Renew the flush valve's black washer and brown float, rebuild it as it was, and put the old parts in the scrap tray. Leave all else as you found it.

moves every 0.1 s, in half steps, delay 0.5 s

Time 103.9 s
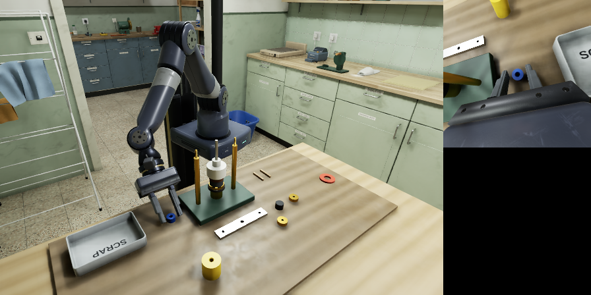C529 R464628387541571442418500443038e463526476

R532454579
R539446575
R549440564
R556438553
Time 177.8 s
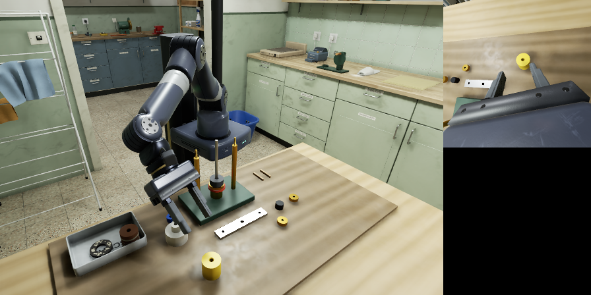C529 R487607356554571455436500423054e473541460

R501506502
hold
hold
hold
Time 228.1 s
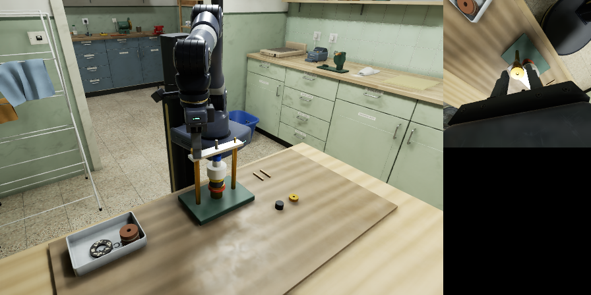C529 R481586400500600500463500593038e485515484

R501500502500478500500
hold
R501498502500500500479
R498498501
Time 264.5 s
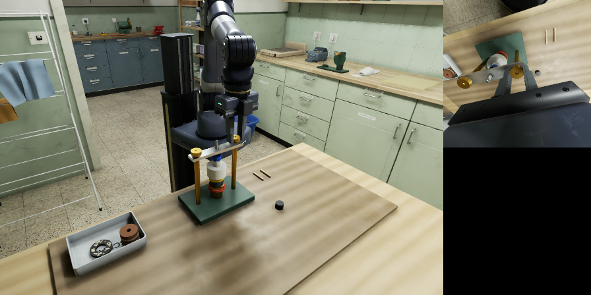C529 R506585418500600500590500544027e493508500

R500500500500610500500
R500498500500608500500
R500500500500610500500
R500500500500610500500
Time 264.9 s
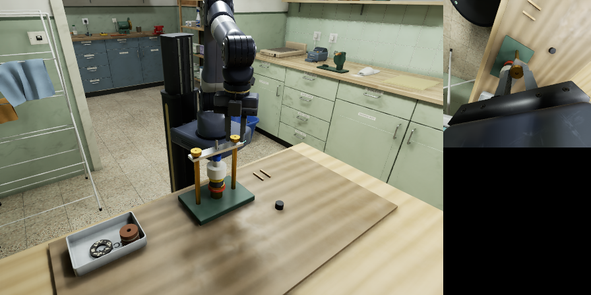C529 R506585418500600500593500463027e493508499

R500500500500610500500
R500500500500610500500
R500500500500610500500
R500500500500610500500
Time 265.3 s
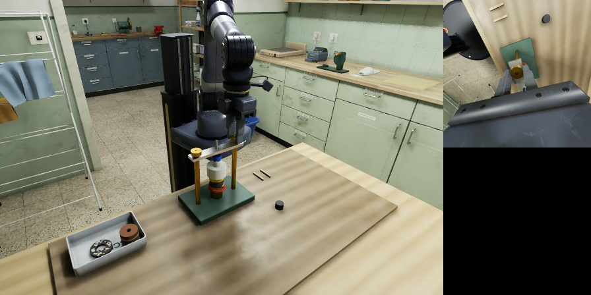C529 R506585418500600500537500407027e493508500

R500500500500610500500
R500500500500602500500
R500500500500566500500
R499500498500522500511
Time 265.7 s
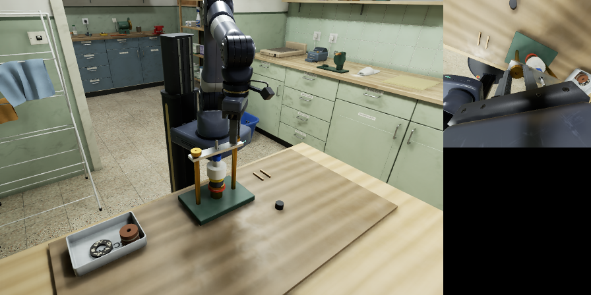C529 R506585418500600500456500410027e493508500

R499500498500464500500
R499500498500414500500
R500498500500392500500
R501498502500390500500
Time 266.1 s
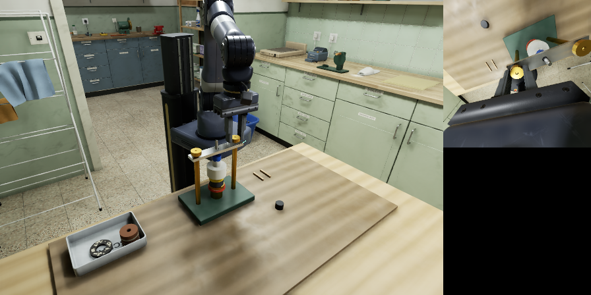C529 R506585419500600500409500458027e493507500

R501498502500388500500
R500500500500390500500
R500500500500390500500
R500500500500392500500
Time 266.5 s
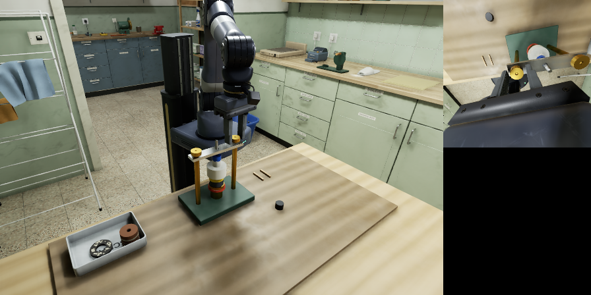C529 R506585418500600500440500420038e493508500

R499498503500390500500
R499498503500390500500
R500500500500390500500
R500500500500390500500
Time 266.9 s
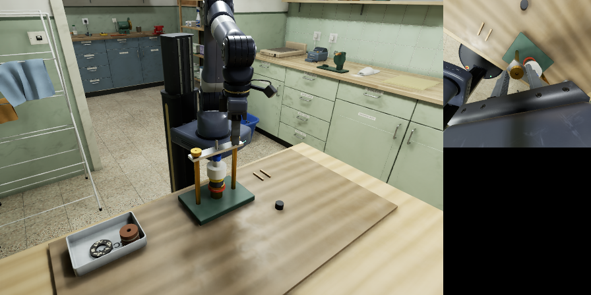C529 R506586418500600500519500402038e493508500

R500498500500390500500
R498498501500390500500
R498500501500390500500
R498500501500390500500
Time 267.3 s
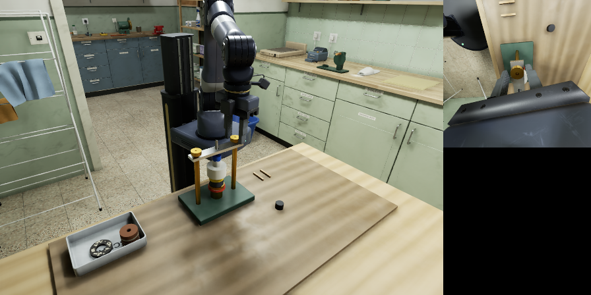C529 R506585418500600500586500449038e493508500

R500500500500390500500
R501498502500388500500
R501498502501388502500
R498500501500390500500
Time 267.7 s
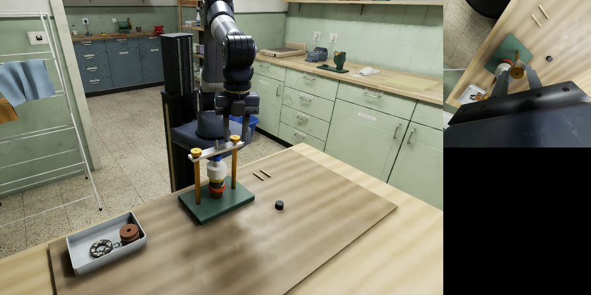C529 R506585418500600500596500529038e493508500

R500500500500390500500
R498500501500390500500
R501498502500388500500
R498500501500388500500
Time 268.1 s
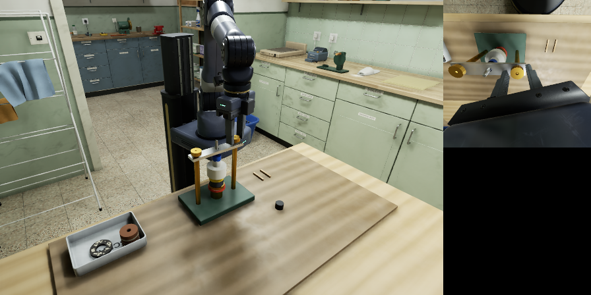C529 R506585418500600500544500590038e493508500

R500500500500390500500
R498500501500390500500
R501498502500388500500
R499498503500398500500
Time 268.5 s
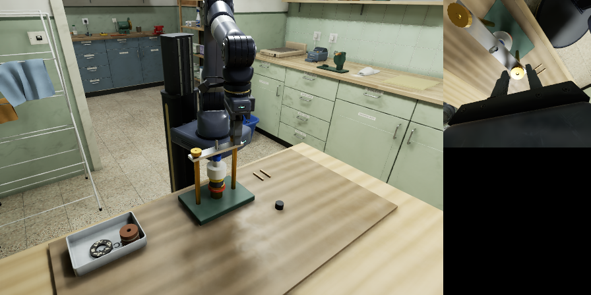C529 R506586418500600500462500593038e493508500

R500498500500436500500
R498500501500478500500
hold
R498500501500500500479
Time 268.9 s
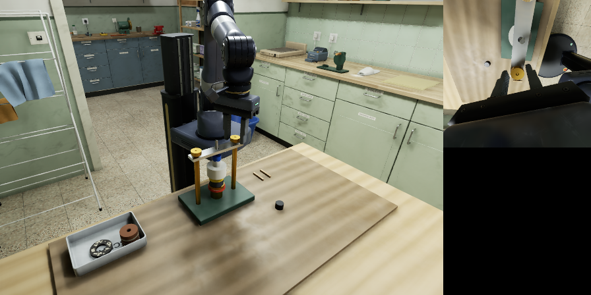C529 R506586418500600500406500535038e493508500

R500498500
hold
hold
hold
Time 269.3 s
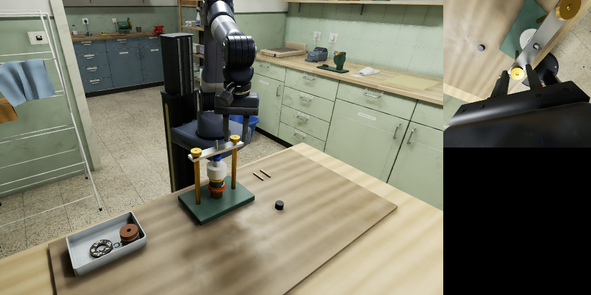C529 R506586418500600500400500506038e493508500

hold
hold
hold
R498500501500546500500
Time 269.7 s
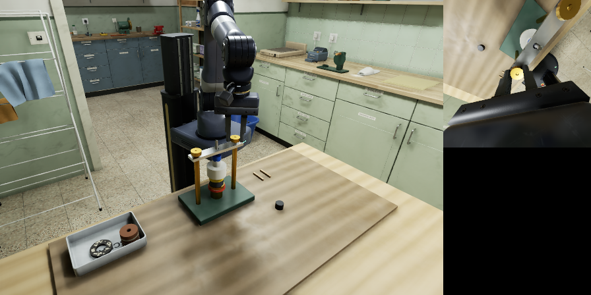C529 R506585418500600500400500506026e493508500

R498500501500592500500
R498500501500608500500
R498500501498610501500
R498500501498610501500
R498500501500610500500
R499500503500610500500
R499500503500610500500
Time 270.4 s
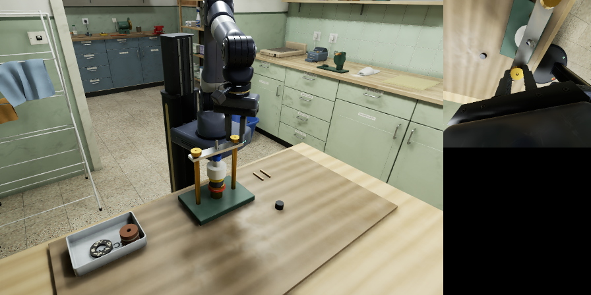C529 R506586418500600500412500548026e493508500

R499500503500610500500
R499500503500612500500
R499500503500610500500
R499500503500608500500
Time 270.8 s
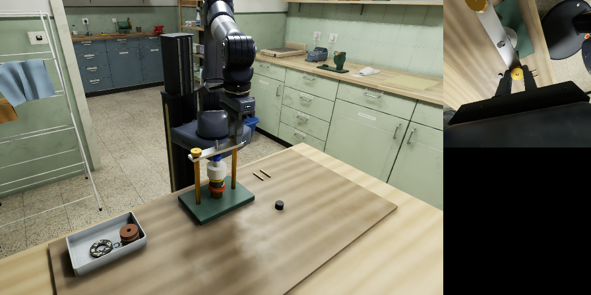C529 R506586418500600500477500597025e493508500

R499500503500608500500
R501500502498610501500
R501500502498610501500
R501500502500610500500
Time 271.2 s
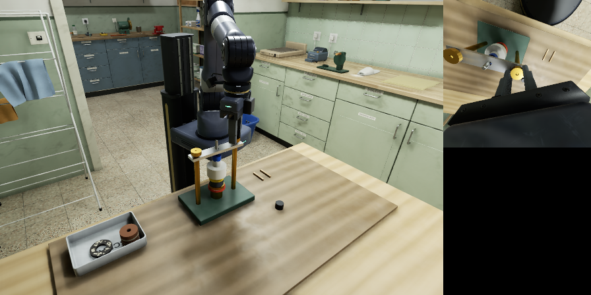C529 R506586418500600500556500583025e493508500

R501500502500610500500
R501500502500610500500
R501500502500610500500
R501500502500608500500
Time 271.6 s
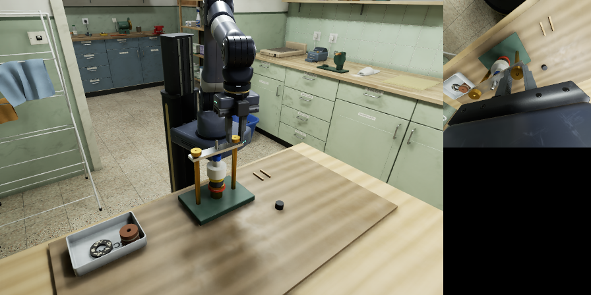C529 R506586418500600500599500516025e493507500

R500500500500608500500
R500500500500610500500
R500500500500610500500
R500500500500608500500
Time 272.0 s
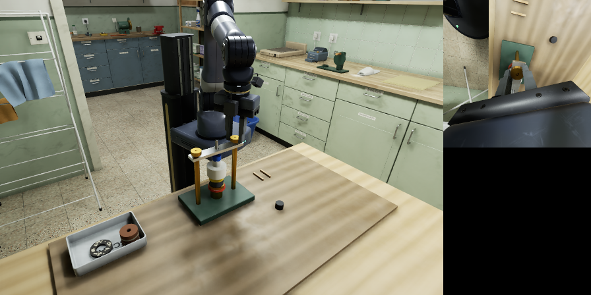C529 R506586418500600500578500437025e493508500

R500500500500610500500
R500500500500610500500
R500500500500612500500
R500500500500602500500
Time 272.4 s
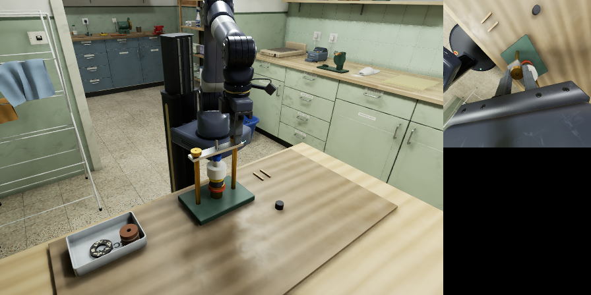C529 R506586418500600500507500400025e493508500

R500500500500566500500
R500500500500520500513
R500500500500462500500
R498498501500416500500
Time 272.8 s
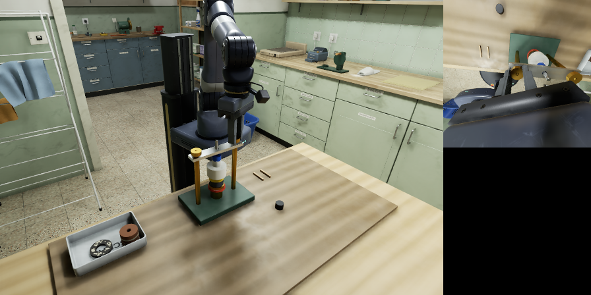C529 R506586418500600500431500428025e493508500

R499498503500394500500
R499498503500390500500
R499500503500390500500
R498500501500390500500
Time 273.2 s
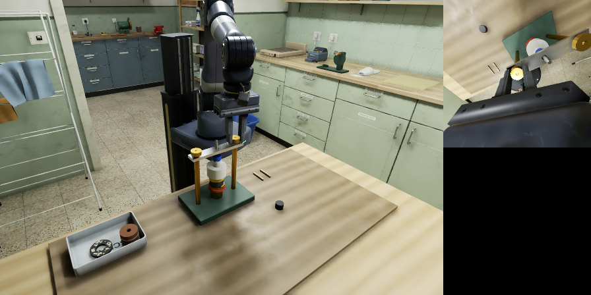C529 R506586418500600500410500456031e493508499

R498500501500388500500
R500498500500388500500
R501498502500390500500
R499498503500390500500
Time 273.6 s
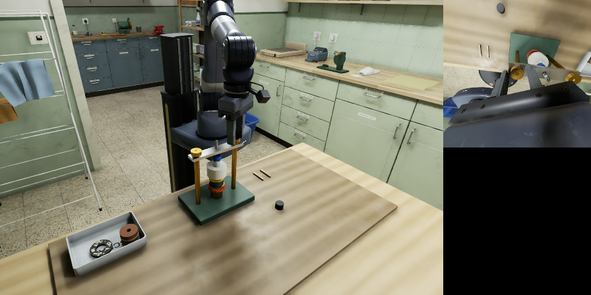C529 R506586418500600500468500405038e493508500

R498500501500390500500
R500500500500388500500
R500500500500390500500
R498498501500390500500
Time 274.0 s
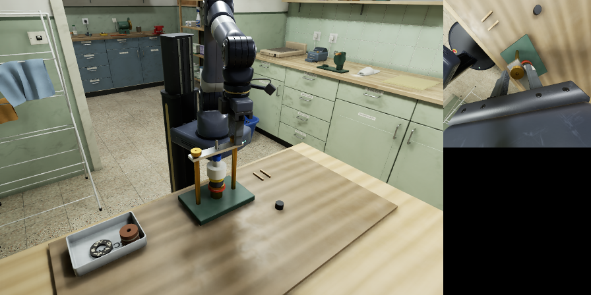C529 R506586418500600500549500413038e493508500

R498498501500390500500
R500500500500390500500
R500500500500390500500
R500500500500392500500
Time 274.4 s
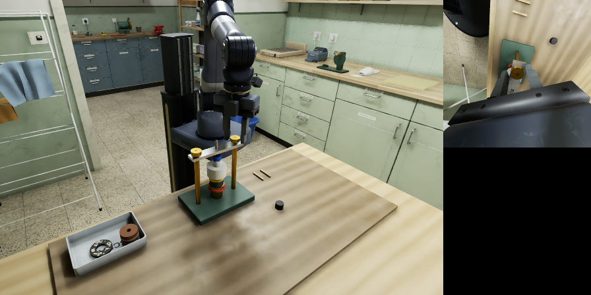C529 R506586418500600500597500478038e493508500

R499498503500390500500
R499498503501390502500
R498498501501390502500
R500500500500390500500
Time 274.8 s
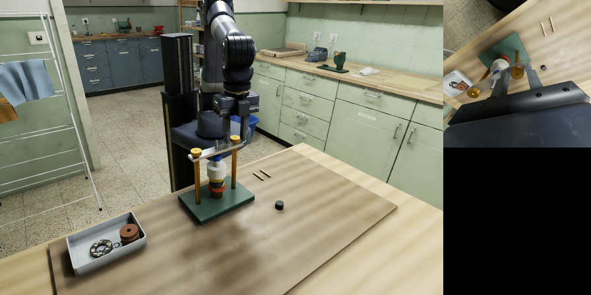C529 R506586418500600499582500557038e493508500

R500500500500390500500
R500500500500390500500
R500500500500390500500
R499498503500390500500
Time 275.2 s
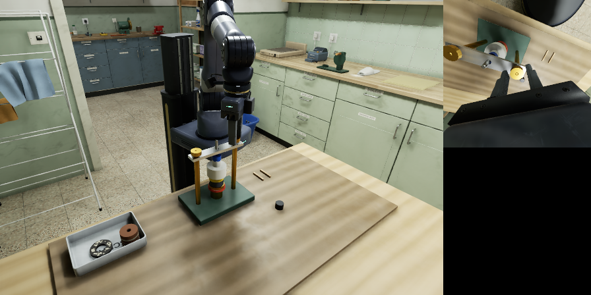C529 R506586418500600500513500599038e493508500

R499498503500390500500
R498500501500396500500
R500500500500436500500
hold
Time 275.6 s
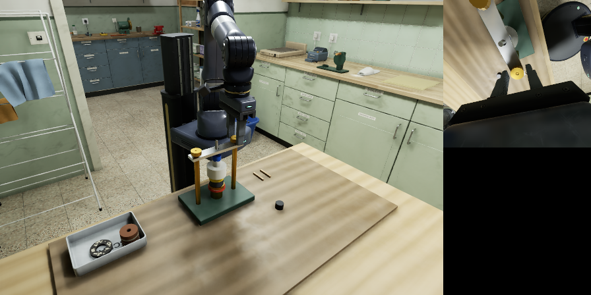C529 R506586418500600500436500577038e493508500

hold
R498498501500500500479
hold
hold
